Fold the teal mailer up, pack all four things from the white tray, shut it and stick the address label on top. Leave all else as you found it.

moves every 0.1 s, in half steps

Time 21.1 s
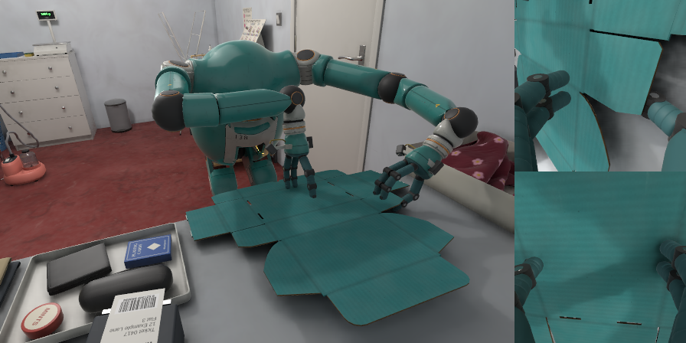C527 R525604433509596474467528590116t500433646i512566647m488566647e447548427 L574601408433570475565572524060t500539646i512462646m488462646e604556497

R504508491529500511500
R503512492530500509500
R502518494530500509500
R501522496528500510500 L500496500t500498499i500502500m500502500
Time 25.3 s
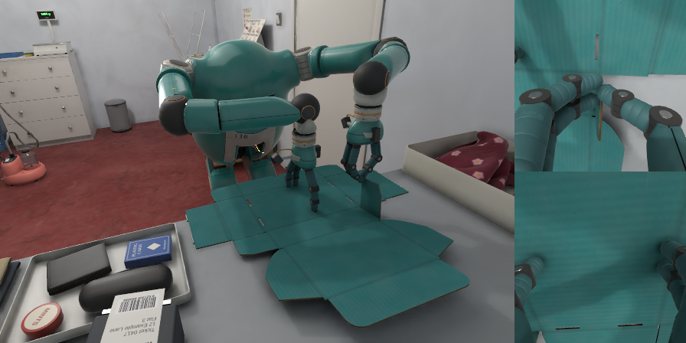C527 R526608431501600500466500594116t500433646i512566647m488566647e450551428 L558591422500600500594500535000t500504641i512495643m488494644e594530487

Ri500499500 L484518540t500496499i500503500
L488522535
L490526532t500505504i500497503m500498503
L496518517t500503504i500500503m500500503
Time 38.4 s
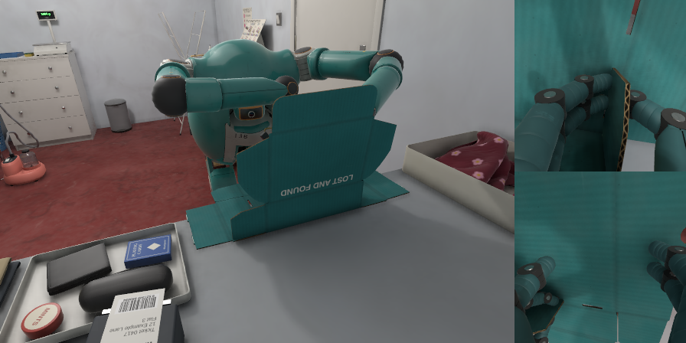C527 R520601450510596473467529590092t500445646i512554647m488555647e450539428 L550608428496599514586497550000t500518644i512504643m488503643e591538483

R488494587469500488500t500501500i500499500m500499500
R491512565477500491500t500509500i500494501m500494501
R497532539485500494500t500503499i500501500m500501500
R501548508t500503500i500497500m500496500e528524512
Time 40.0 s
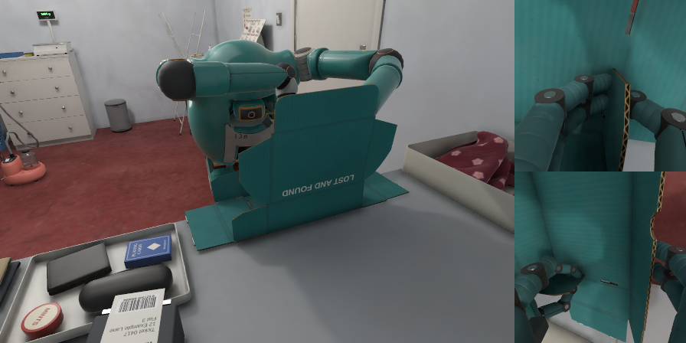C527 R524590446515590459469544584092t500447646i512555647m488556646e453531429 L550608428496599513586497550000t500518643i512504643m488503642e591537483

R522500437506500502500i500494500m500493500
R522514437506500502500i500494500m500493500
R520526441506500502500i500494500m500493500
R516530453503500502500m500493500
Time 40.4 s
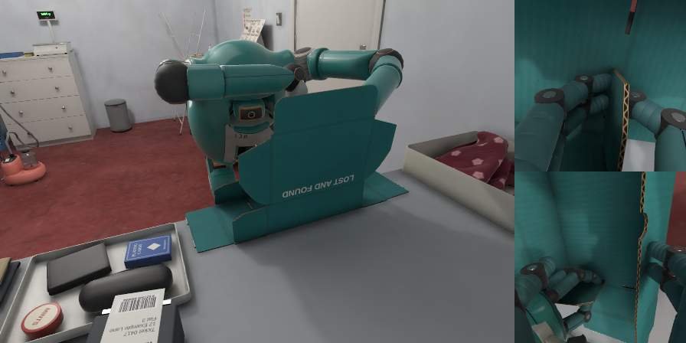C527 R529591435514592464468539586089t500447646i512552646m488553646e451533428 L550608428496599513586497550000t500518643i512504644m488503642e591537483

R512530465503500502500
R506522477
Rm500495501
hold
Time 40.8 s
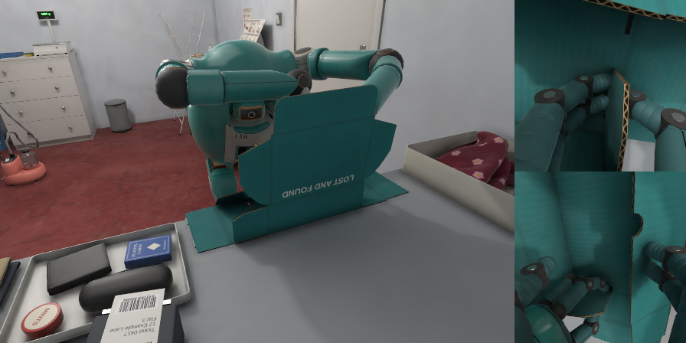C527 R530593431513593465468537587088t500447646i512551646m488552646e451535428 L550608428496599513586497550000t500518643i512504644m488503642e591537483

Ri500497501
R498508496t500497499i500501501m500499501
R484500501497500500500t500488499i500511501m500509502
R466492510496498499500t500480500i500519501m500516502
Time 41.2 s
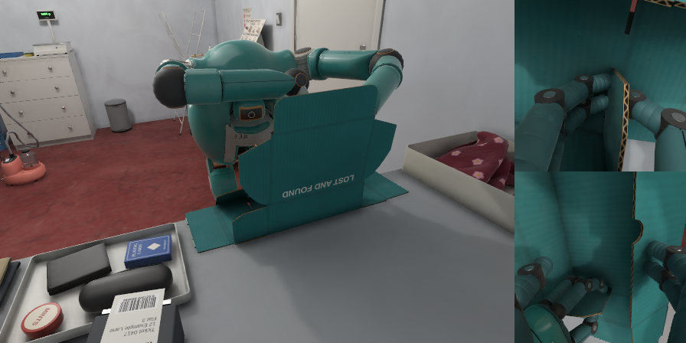C527 R528592432514592464468538587100t500440646i512557647m488557647e450535428 L550608428496599513586497550000t500518643i512504644m488503642e591537483

R445488515494496498500t500482500i500524499m500522500e453478494
R428488515494496498500i500519497m500517498
R418496513496498499500i500507499m500511498
R414506511496500499500i500499500m500503499
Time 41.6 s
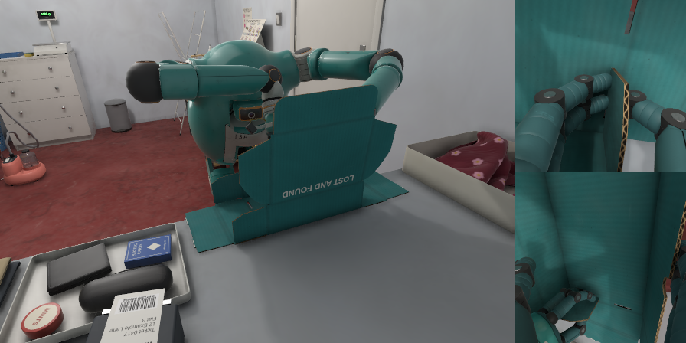C527 R511590435516590460467543584126t500425646i512578646m488580645e436531426 L550608428496599513586497550000t500518643i512504644m488503642e591538483

R414510508497500500500i500496501m500497501
R414508504497500500500m500495501
R419510490500504500500m500496500e416496512
R425512474503510502500e418492516
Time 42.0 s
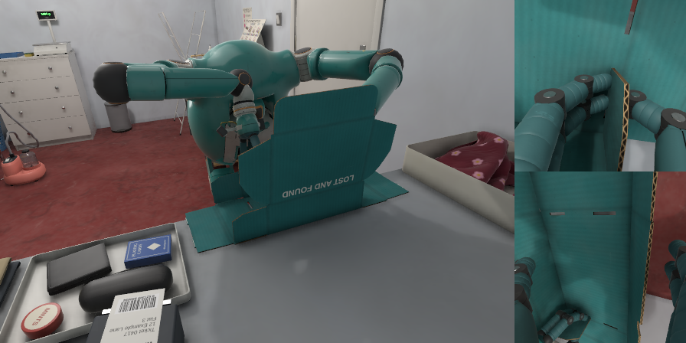C527 R492591435516590459469544584126t500425645i512574647m488574647e418531427 L550608428496599513586497550000t500518643i512504644m488503642e591537483

R426514466505512503500
R428514464506510502500
R427514461504510498500
R428516457503510492500
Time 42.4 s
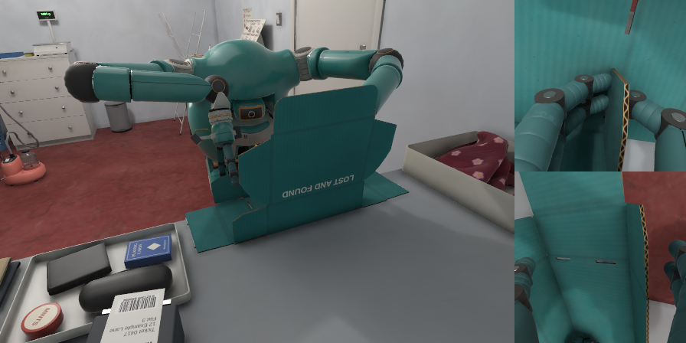C527 R476594427514591460476542588126t500425646i512574647m488574646e398531433 L550608428496599513586497550000t500518643i512504644m488503642e591537483

R432522455502508487500
R440524450503508482500
R467516445501508484500
R495508441502506490500e486496512
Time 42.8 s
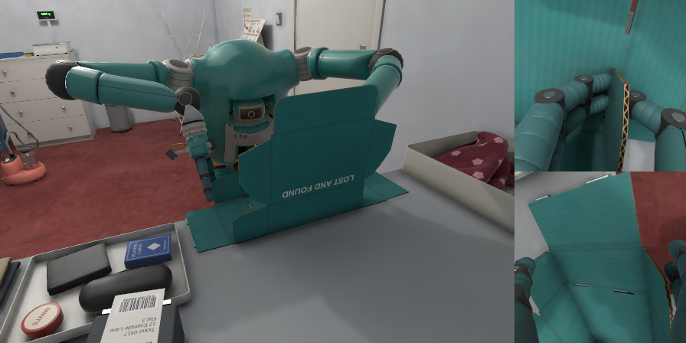C527 R466598417522589461487543590126t500425646i512574647m488574646e381531444 L550608428496599513586497550000t500518643i512504644m488503642e591537483

R514506439503506495500e511498491
R521506442508508496500
R527506444518510498500m500500501
R532508447529512501500
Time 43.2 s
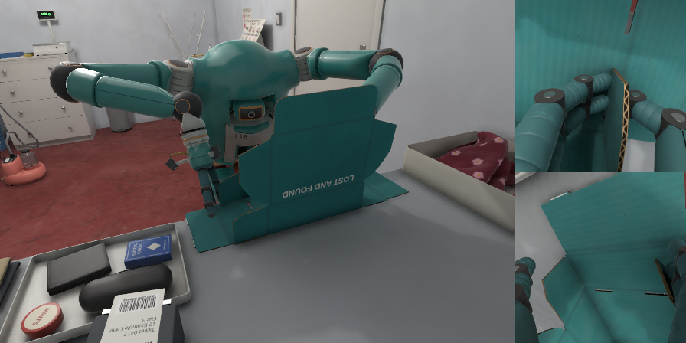C527 R471598405522593469493533594126t500425646i512574647m488575646e385531441 L550608428496599513586497550000t500518643i512504644m488503642e591537483

R536512452539514503500
R538514463546510508500m500498501
R540508477535488517500
R541502494521466522500m500498501
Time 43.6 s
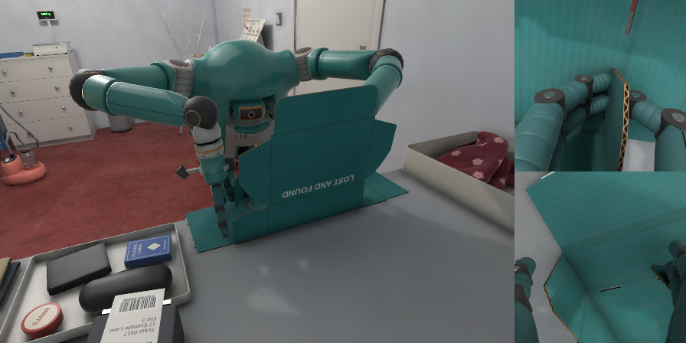C527 R479600400513599496488506599126t500425646i512574647m488574647e401535432 L550608428496599514586497550000t500518643i512504644m488503642e591537483

R533500519512466521500
R527500541509476519500
R529500552505482513500
R538502551501484508500i500496500m500496499e532490493
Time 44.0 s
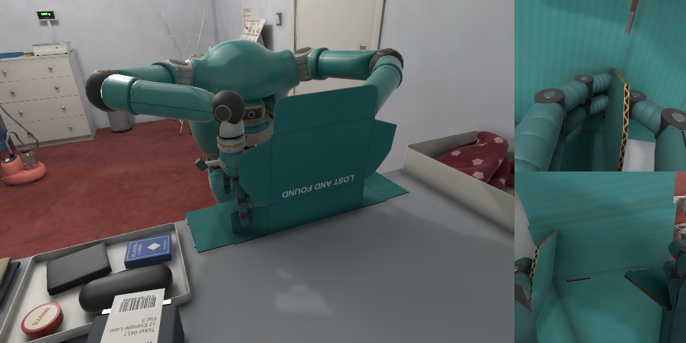C527 R485599410501600502470498595126t500424645i512574647m488573647e412535428 L550608428496599514586497550000t500518643i512504644m488503642e591537483

R549504544499486504500i500495500
R560504537499488502500i500495500
R567504530500492500500t500505502i500498501m500500501
R570502525t500514503i500493502m500494502
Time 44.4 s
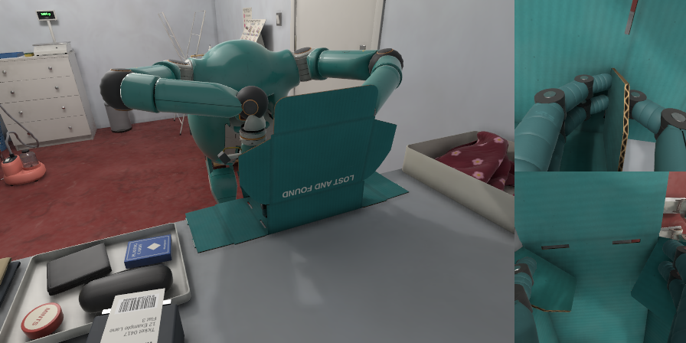C527 R496599418499600501463498593123t500428647i512569647m488568648e421534426 L550608428496599514586496550000t500518643i512504644m488503642e591537483

R562502519t500521504i500487503m500487503
R544504511t500519503i500485503m500486503
R523504502t500514501i500488501m500489501
Rt500504500i500496500m500496500
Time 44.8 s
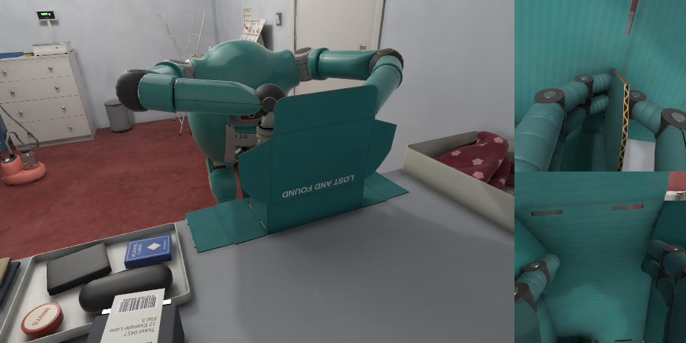C527 R504599421499600501463498593086t500450650i512553650m488553650e430535426 L550608428496599513586497550000t500518643i512504644m488503642e591537483

R503502495t500496498i500503499m500503498
Rt500491498i500508499m500508498
Rt500490497i500509498m500510498
Rt500491498i500507498m500509498
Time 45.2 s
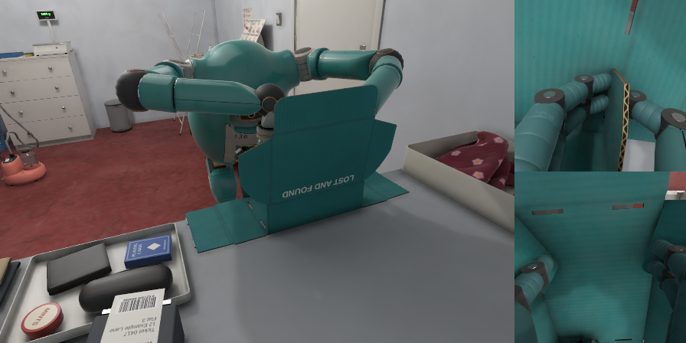C527 R504599421499600501463499593101t500442648i512560648m488559649e430535426 L550608428496599513586497550000t500518643i512504644m488503642e591537483

R502504494t500492499i500506499m500507499
Rt500494499i500504499m500506499
Rt500495499i500503499
Rt500496499i500502499m500504499
